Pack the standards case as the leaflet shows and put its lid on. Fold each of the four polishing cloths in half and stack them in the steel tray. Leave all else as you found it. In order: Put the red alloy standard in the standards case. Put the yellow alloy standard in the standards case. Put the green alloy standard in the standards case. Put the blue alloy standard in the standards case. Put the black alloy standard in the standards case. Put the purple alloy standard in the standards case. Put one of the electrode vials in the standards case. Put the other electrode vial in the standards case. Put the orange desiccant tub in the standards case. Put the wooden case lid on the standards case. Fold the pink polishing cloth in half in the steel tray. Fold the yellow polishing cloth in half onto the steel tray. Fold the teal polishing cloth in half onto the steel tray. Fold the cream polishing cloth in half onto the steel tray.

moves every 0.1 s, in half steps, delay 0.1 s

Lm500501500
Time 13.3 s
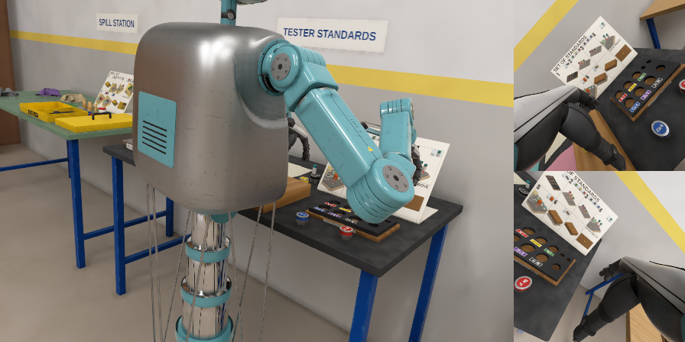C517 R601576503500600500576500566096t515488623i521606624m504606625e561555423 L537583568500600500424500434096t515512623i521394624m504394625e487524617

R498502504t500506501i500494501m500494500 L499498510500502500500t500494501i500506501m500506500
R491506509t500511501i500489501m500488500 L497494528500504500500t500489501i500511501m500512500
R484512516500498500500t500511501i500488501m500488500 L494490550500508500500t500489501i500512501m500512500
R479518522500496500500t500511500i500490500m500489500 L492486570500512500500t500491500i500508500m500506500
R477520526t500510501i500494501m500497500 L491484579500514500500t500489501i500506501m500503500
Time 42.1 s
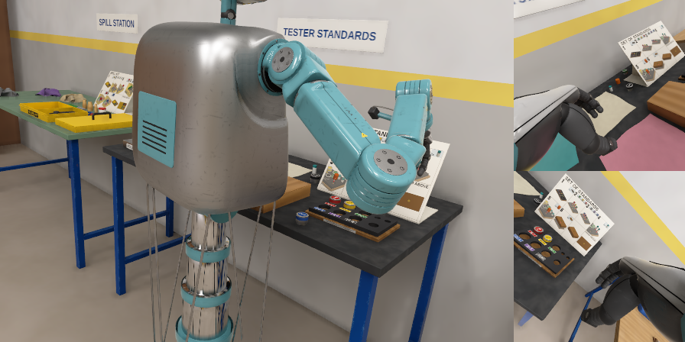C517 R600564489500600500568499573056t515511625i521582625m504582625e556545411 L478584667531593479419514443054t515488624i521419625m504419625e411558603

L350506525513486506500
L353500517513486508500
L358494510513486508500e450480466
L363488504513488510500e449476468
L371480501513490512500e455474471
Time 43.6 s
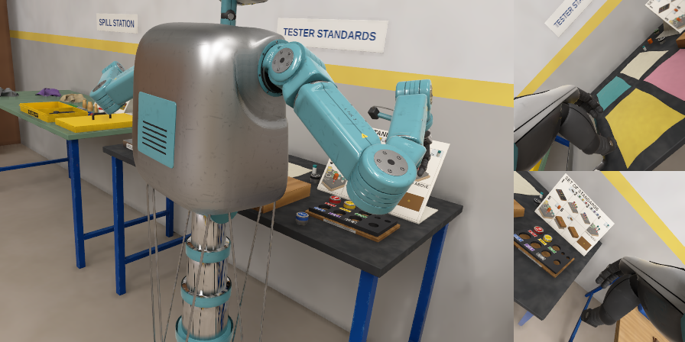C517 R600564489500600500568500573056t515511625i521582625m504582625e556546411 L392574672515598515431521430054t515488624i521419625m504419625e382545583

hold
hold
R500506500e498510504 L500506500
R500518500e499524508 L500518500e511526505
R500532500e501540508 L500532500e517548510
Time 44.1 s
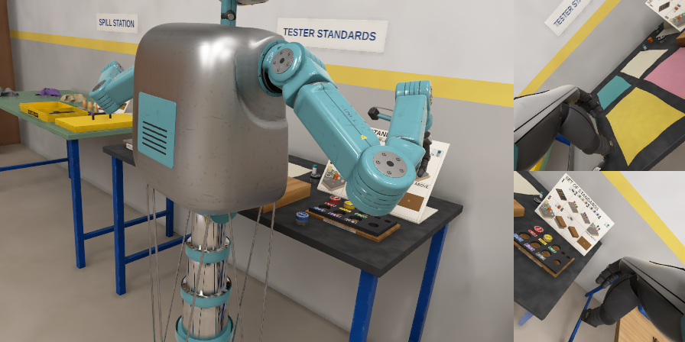C517 R600565489500600500568500573056t515511625i521582625m504582625e556546411 L392574672515598515431521430054t515488624i521419625m504419625e382545583

R502546500498500502500e499552508 L502546500e517558510
R502552500e495554507 L502552500e517556508
R500546500500500500500e494546503 L500546500e513548506
R498540500e496542502 L500540500e509544505
R500536500e500544504 L500536500e507542505
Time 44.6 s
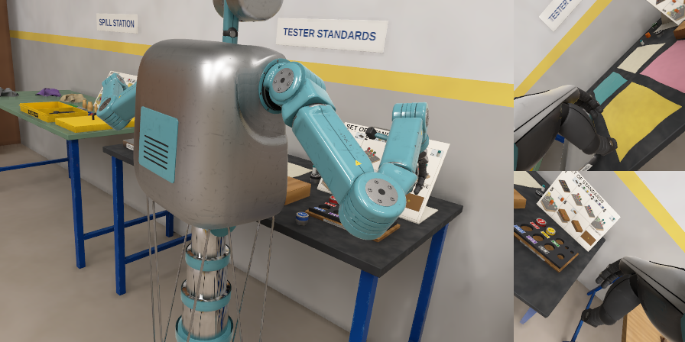C517 R601577489500600500568500573056t515511625i521582625m504582625e555559413 L392586672515598515432521430054t515488624i521419625m504419625e387559584

R500538500e500544504 L500538500e507542505
R500540500e500544504 L500540500e509544505
R500540500e500546504 L500540500e511546507
R500532500e503544506 L500532500e509544507
R500518500e506534505 L500518500e507534507
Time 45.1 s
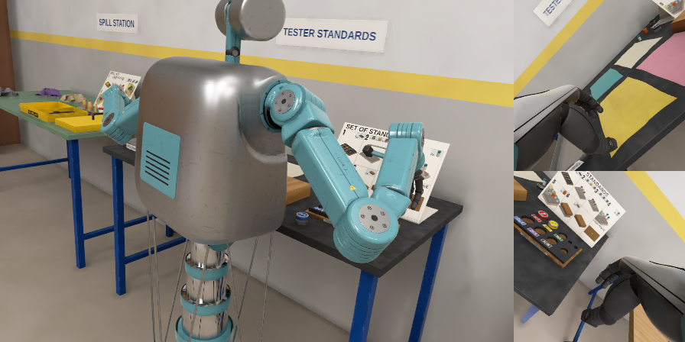C517 R601588489500600500568500573056t515511625i521582625m504582625e554571414 L392597672515598515432521430054t515488624i521419625m504419625e389571586

hold
hold
hold
R500502500500500500500
hold
B499500498
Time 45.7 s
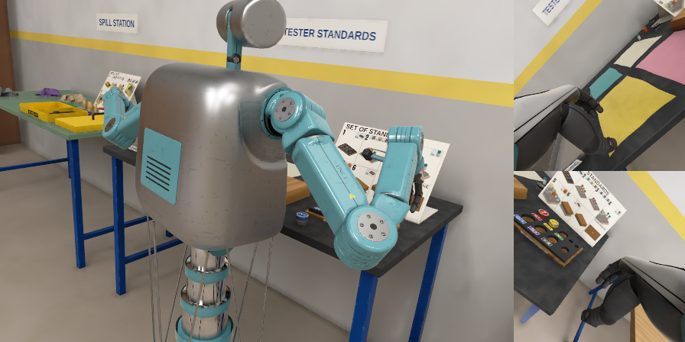C517 R601589489500600500568500573056t515511625i521582625m504582625e555575415 L392598672515598515432521430054t515488624i521419625m504419625e390575587

B498501492
B495503483
B493504474
B490505466
B488507458
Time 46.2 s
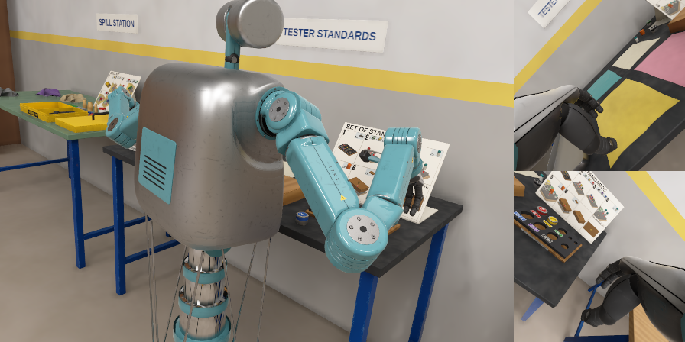C517 R597589482500600500572500569056t515511625i521582625m504582625e548575411 L398598675515598514428521434054t515488624i521419625m504419625e392575590

B486508451
B485509444
B483510438
B481511433
B480512429
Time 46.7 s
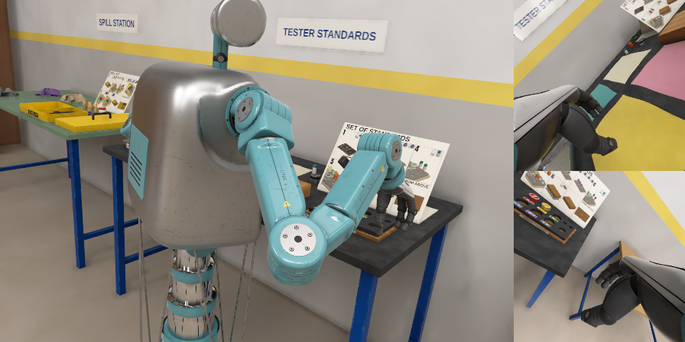C517 R581589457500600500584500554056t515511625i521582625m504582625e518575397 L424598686518598511416521449054t515488624i521419625m504419625e401575604

B479512425
B479513422
B479513421
B478513421
B478513421
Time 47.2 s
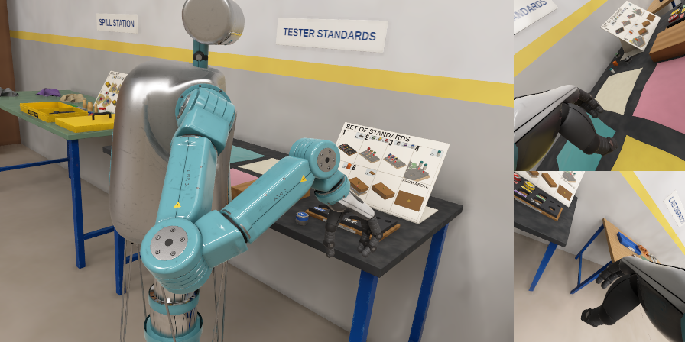C517 R548589427500600500596500527056t515511625i521582625m504582625e471575388 L465598692520598505405521476054t515488624i521419625m504419625e419575620

B479513423
B480513425
B480512429
B481511433
B483510438
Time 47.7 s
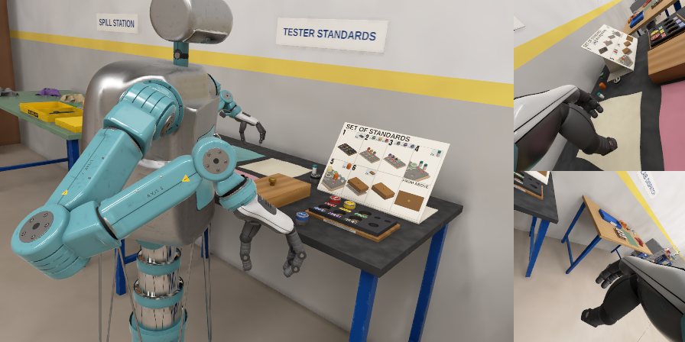C517 R508589409500600500600500497056t515511625i521582625m504582625e423575394 L506598686521598499402521505054t515488624i521419625m504419625e441575631

B485509444
B486508451
B488507458
B490505465
B493504474
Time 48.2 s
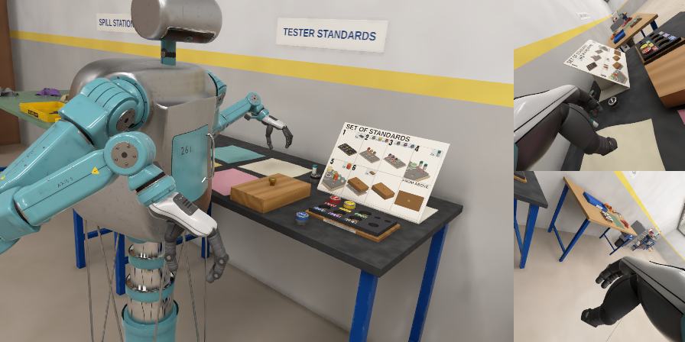C517 R477589403500600500597500477056t515511625i521582625m504582625e391575406 L533598675520598495405521525054t515488624i521419625m504419625e458575634

B495502483
B498501491
hold
hold
hold
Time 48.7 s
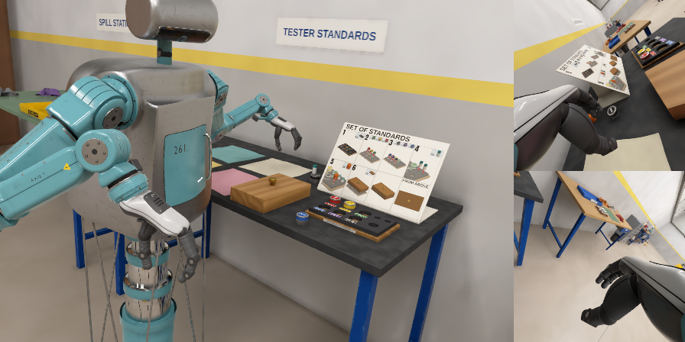C517 R469589402500600500596500471056t515511625i521582625m504582625e382575410 L540598670520598494407521531054t515488624i521419625m504419625e463575634

hold
hold
hold
B500501500
B503509499
B507522497
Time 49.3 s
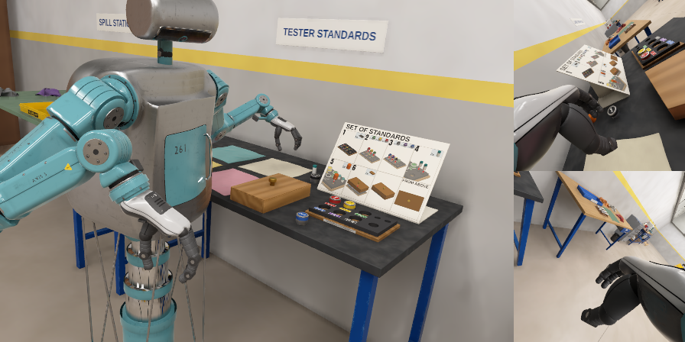C517 R469589402500600500596500471056t515511625i521582625m504582625e382575410 L540598670520598494407521530054t515488624i521419625m504419625e463575634

B511536496
B514547495
B516553495
B517554494
B516549494
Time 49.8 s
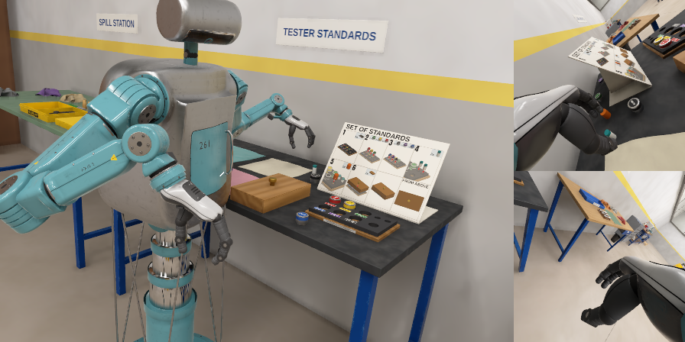C517 R483589421500600500595500469056t515511625i521582625m504582625e395575428 L559598687520598493408521532054t515488624i521419625m504419625e479575650

B513541495
B509530497
B504516499
hold
hold
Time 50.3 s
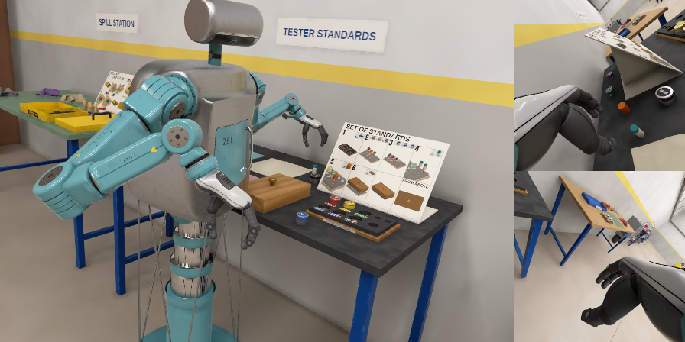C517 R494589434500600500595500468056t515511625i521582625m504582625e407575444 L573599700519598493408521533054t515488624i521419625m504419625e495575666

hold
hold
hold
hold
hold
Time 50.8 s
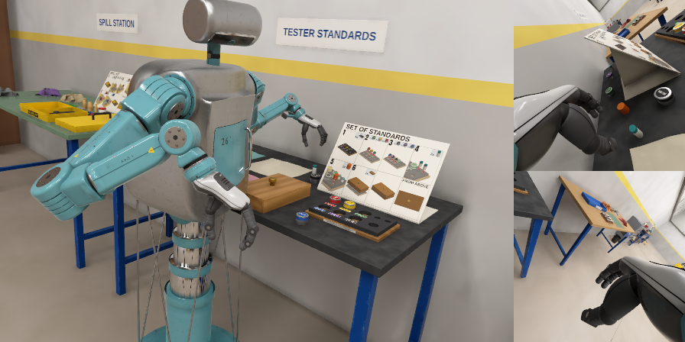C517 R493589433500600500595500468056t515511625i521582625m504582625e407575444 L572598699520598493408521533054t515488624i521419625m504419625e494575665

L511502495t500501500i500499500m500499500
L525506491
L540510486
L548512481
L553514480
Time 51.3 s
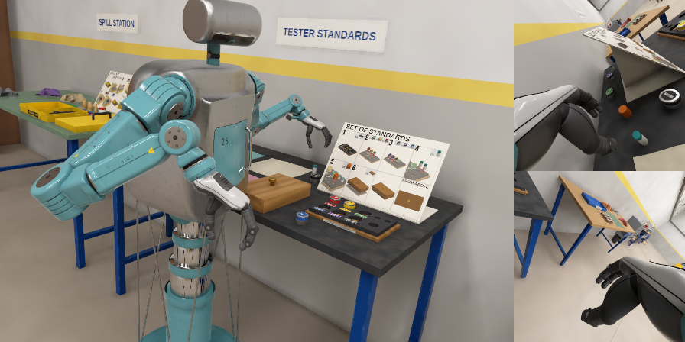C517 R493589433500600500595500468056t515511625i521582625m504582625e407575444 L579600697519598493408521533055t515489624i521418625m504418625e497575665

L555514480
L555514480502500500500
L555514480
L553514480500500502500
L552512482
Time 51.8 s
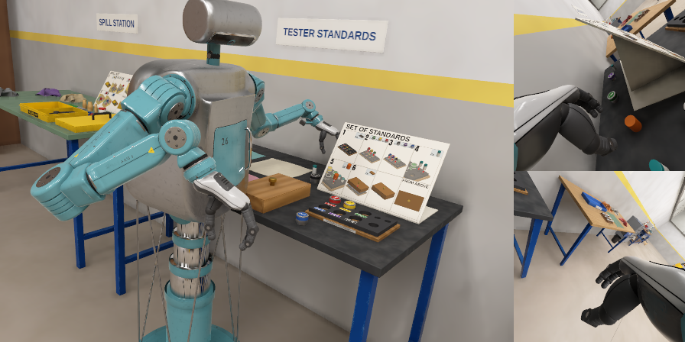C517 R493589433500600500595500468056t515511625i521582625m504582625e407575444 L593604691519598493408520534055t515489624i521418625m504418625e506575665

L552514482
L553514480
L553514478
L553514478500502500500
L551514476
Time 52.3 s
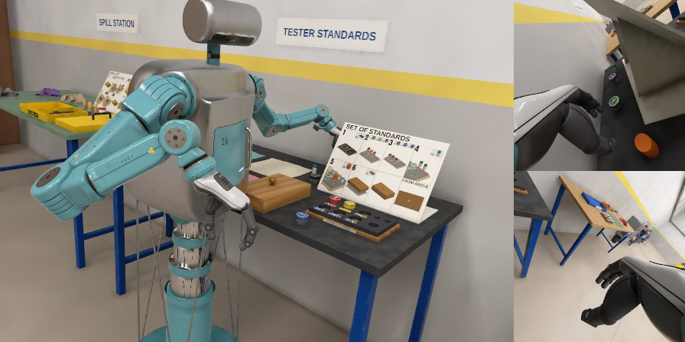C517 R493589433500600500595500468056t515511625i521582625m504582625e407575444 L608608686518598493408519534055t515489624i521418625m504418625e517572663

L548516471
L546518469
L544518467
L544518467
L542518467
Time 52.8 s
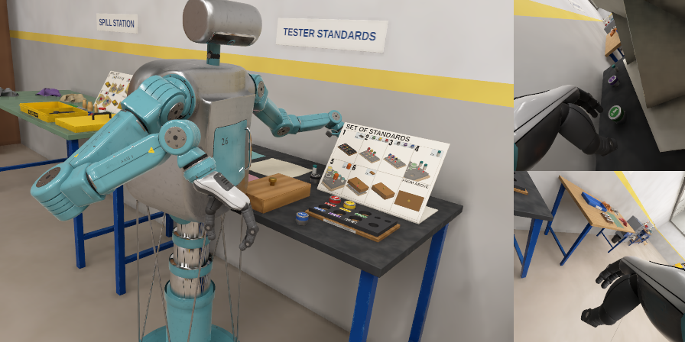C517 R493589433500600500595500468056t515511625i521582625m504582625e407575444 L621612678517598493408519534055t515489624i521418625m504418625e528571659

L538518468
L533516474
L526510481
L518506486
L509504493
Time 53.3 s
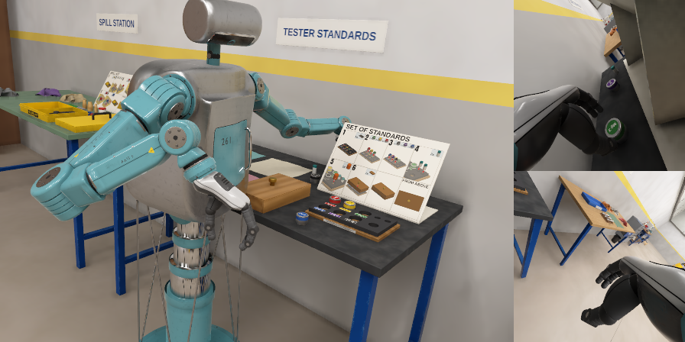C517 R493589433500600500595500468056t515511625i521582625m504582625e407575444 L630616671518598493408519534055t515489624i521418625m504418625e537570654

L502502498
hold
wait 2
L500504498
L500510498
L498516498
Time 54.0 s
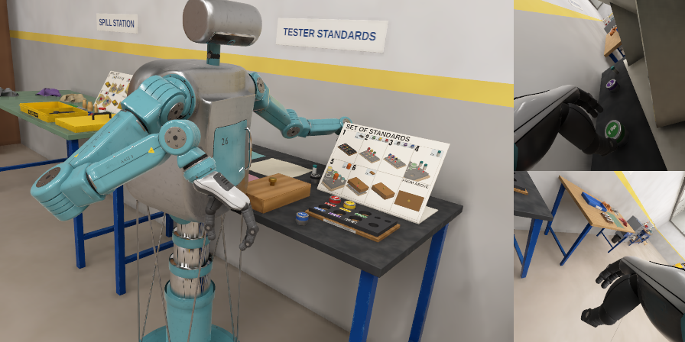C517 R493589433500600500595500468056t515511625i521582625m504582625e407575444 L630617670518598493408519534055t515489624i521418625m504418625e538570653

L498520496
L500522498
L502522500
L500520500
L500516500
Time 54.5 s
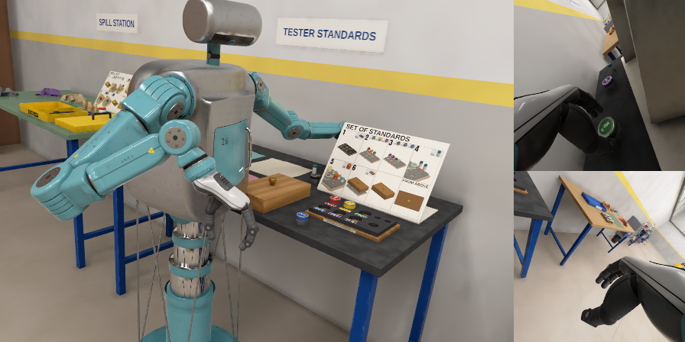C517 R493589433500600500595500468056t515511625i521582625m504582625e407575444 L630622670518598493408519534055t515489624i521418625m504418625e539571651

L500512500
L500508500
hold
L500502500
hold
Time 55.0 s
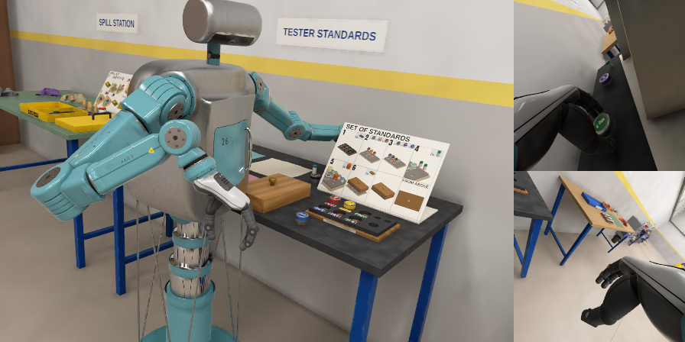C517 R493589433500600500595500468056t515511625i521582625m504582625e407575444 L630625670518598493408519534055t515489624i521418625m504418625e540571650

hold
Lt500497500i500503500m500503500
Lt500495500i500505500m500505500
Lt500495500i500505500
Lt500495500i500505500m500505500
Lt500496500i500505500m500505500
Lt500496500i500505500m500505500
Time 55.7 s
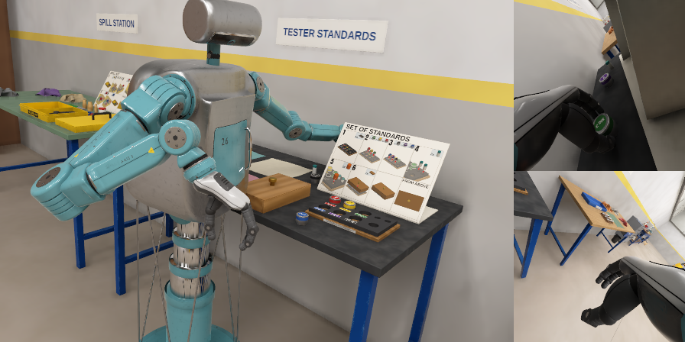C517 R493589433500600500595500468056t515511625i521582625m504582625e407575444 L630625670518598493408519534045t515484624i521423625m504423625e540571650

Lt500496500i500504500m500505500
Lt500496500i500504500m500505500
Lt500501500i500504500m500505500
Li500499500m500505500
Lt500494499i500503499m500501499
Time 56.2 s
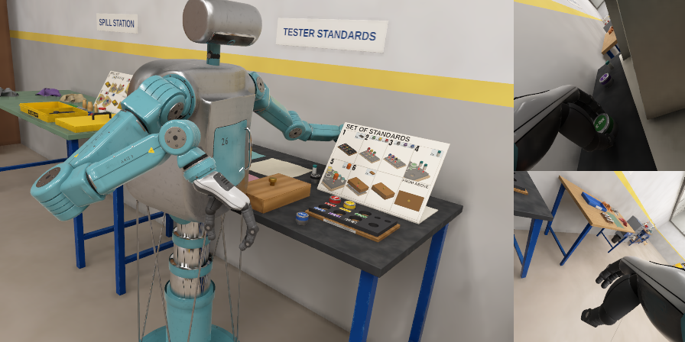C517 R493589433500600500595500468056t515511625i521582625m504582625e407575444 L630625670518598493408519534037t515482625i521429625m504431626e540571650

Lt501486498i500506499m500501499
Lt501486498
Lm501503499
Li499507499m501504499
Li499508498
Lm500505499
L500498500t501488498
L500486500t501487497
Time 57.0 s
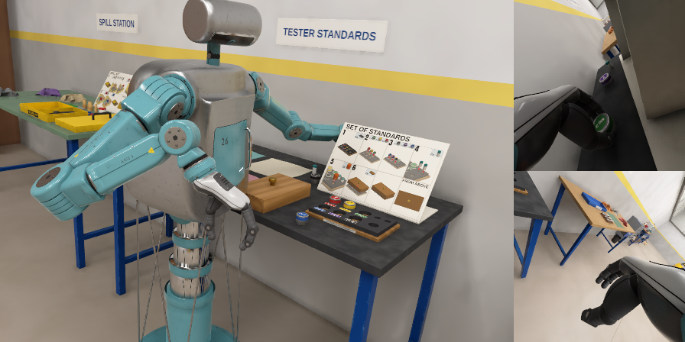C517 R493589433500600500595500468056t515511625i521582625m504582625e407575444 L630625670518598493408519534034t515479625i521430625m504431625e540571650

L500472502i500508498
L495460506t501486497
L487452509t501485497i500509498
L473458521t501484497i499510498m500505498
L462468530500500500500
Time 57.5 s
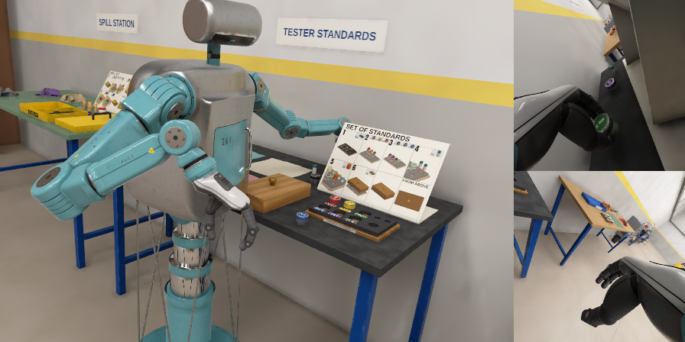C517 R493589433500600500595500468056t515511625i521582625m504582625e407575444 L628616671518598493408519534033t516479624i521430625m504431625e536571653

L458474535
L455476537
L455478539
L453480537
L452480533
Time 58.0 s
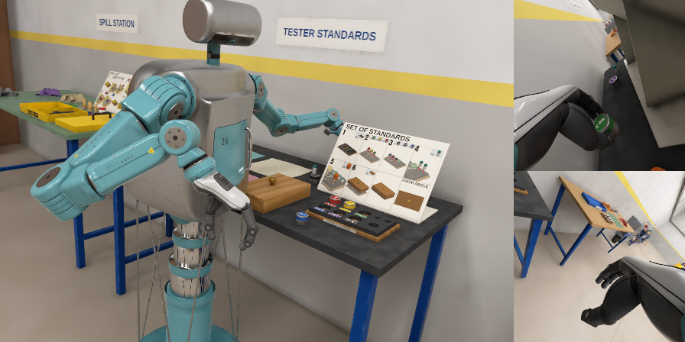C517 R493589433500600500595500468056t515511625i521582625m504582625e407575444 L617609681518598493408519534033t516479624i521430625m504431625e526571660

L448482528
L445484526
L441484521
L441486519
L443486520
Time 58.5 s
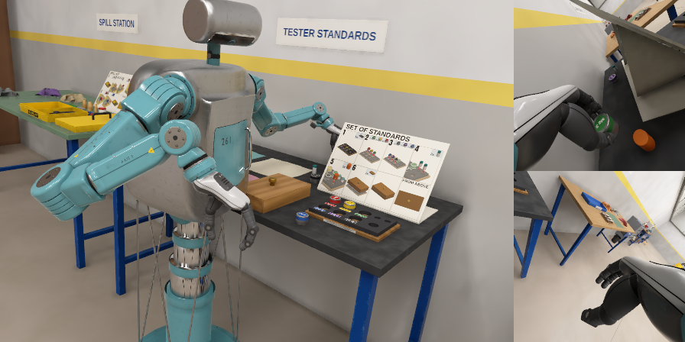C517 R493589433500600500595500468056t515511625i521582625m504582625e407575444 L602605688518598493408519534033t516479624i521430625m504431625e515573664

L443486520
L441486519
L441486519e457502505
L443486520e461498508
L448486518
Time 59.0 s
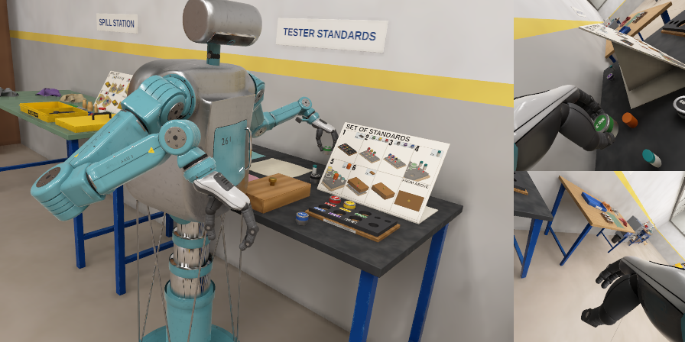C517 R493589433500600500595500468056t515511625i521582625m504582625e407575444 L586601694518598493408519534033t516479624i521430625m504431625e503575665

L454490515
L466492512
L477494507
L489496505
hold
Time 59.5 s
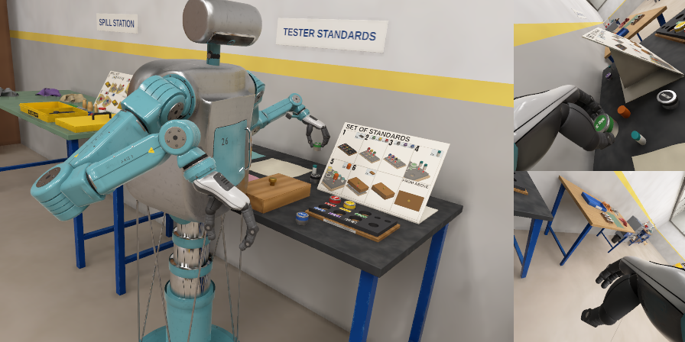C517 R493589433500600500595500468056t515511625i521582625m504582625e407575444 L576599697518598493408519534033t516479624i521430625m504431625e496575666

Lt500484497
hold
B500499500
B498492501
B495479502
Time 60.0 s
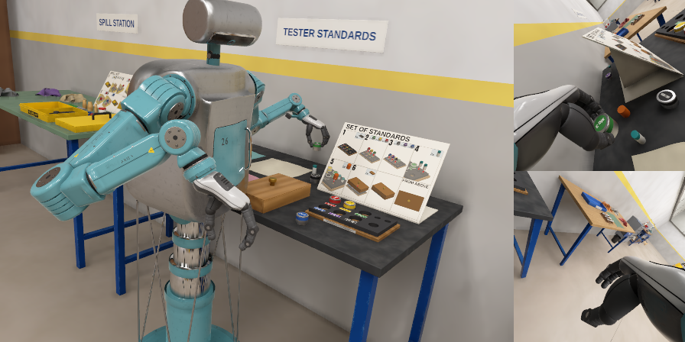C517 R493589433500600500595500468056t515511625i521582625m504582625e407575444 L576599697518598493408519534033t515479625i521430625m504431625e496575666

B492465504
B490454505
B488447506
B488444506
B488446506
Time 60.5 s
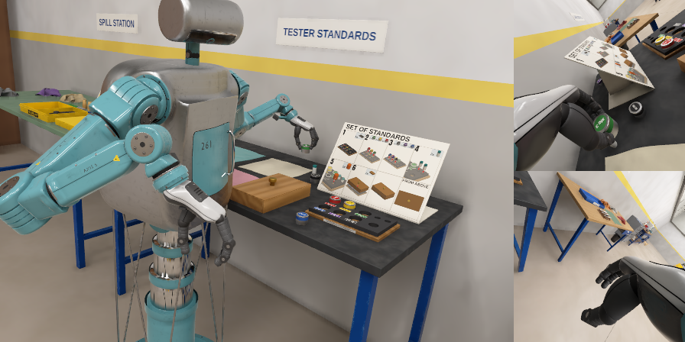C517 R481589415500600500595500470056t515511625i521582625m504582625e396575427 L559599680518598493407519533033t515479625i521430625m504431625e482575650

B489451505
B491459504
B493471503
B496485502
hold
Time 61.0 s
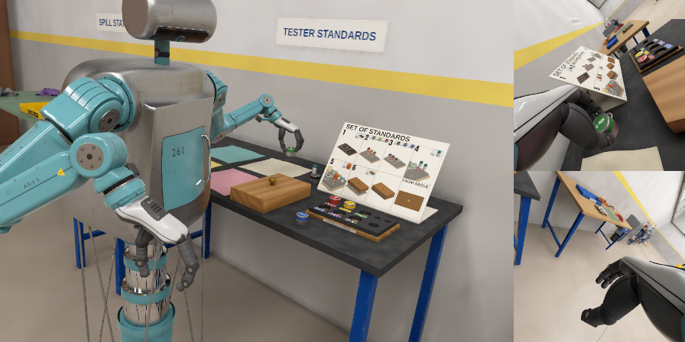C517 R468589396500600500596500471056t515511625i521582625m504582625e383575405 L543598662518598494407519531033t515479625i521430625m504431625e465575630

hold
hold
L498498498
hold
hold
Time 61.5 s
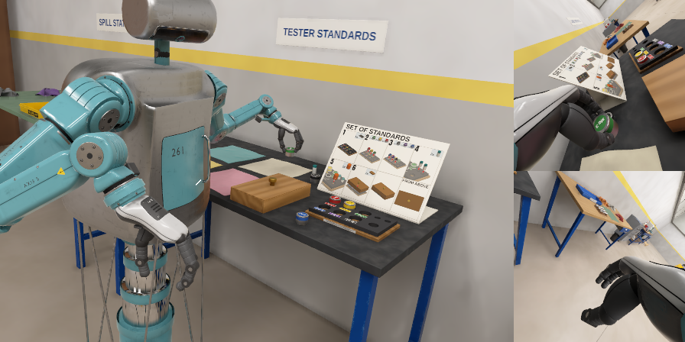C517 R469589396500600500596500471056t515511625i521582625m504582625e382575404 L543599663518598494407519531033t515479625i521430625m504431625e464575629

hold
L506498483500496500500
L512496461500492500500
L521496440500486500500
L525496424500482500500
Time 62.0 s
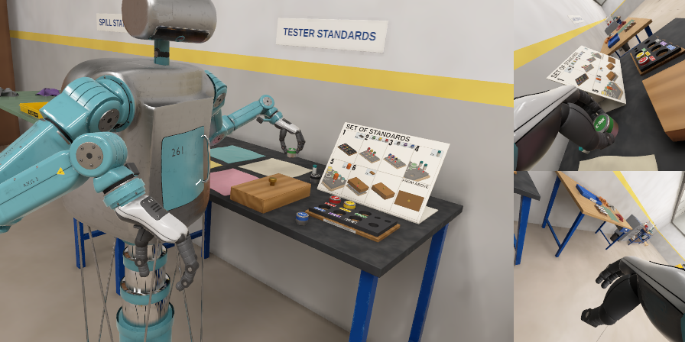C517 R469589396500600500596500471056t515511625i521582625m504582625e382575404 L545598657518598495406519527033t515479625i521430625m504431625e463577628

L527496419500482500500
L527496419500482500500
L528496417498480500500
L528494417498480498500
L530494417500482498500
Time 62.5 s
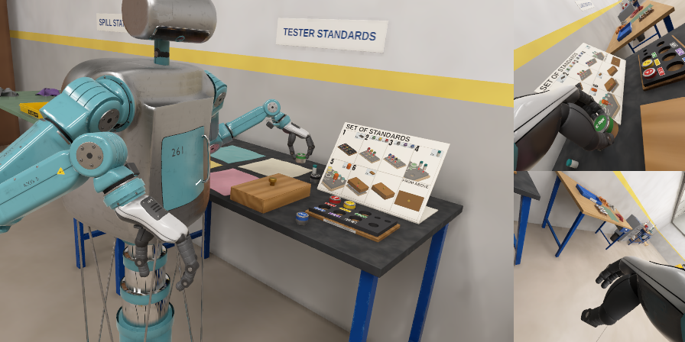C517 R469589396500600500596500471056t515511625i521582625m504582625e382575404 L552597635518598498402518509033t515479625i521430625m504431625e459585621

L529496419500482500500
L533498421498486500500t502483496m500504499
L539500424498490500500
L546504429500494500500
L552508431
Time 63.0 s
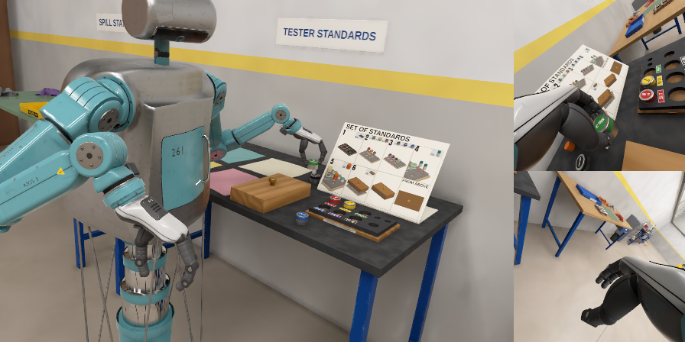C517 R469589396500600500596500471056t515511625i521582625m504582625e382575404 L562597614519598501402519496033t515479624i521430625m503431625e465589616

L556508434
L556508436e559508479
L556508434
L556510434
L554508434
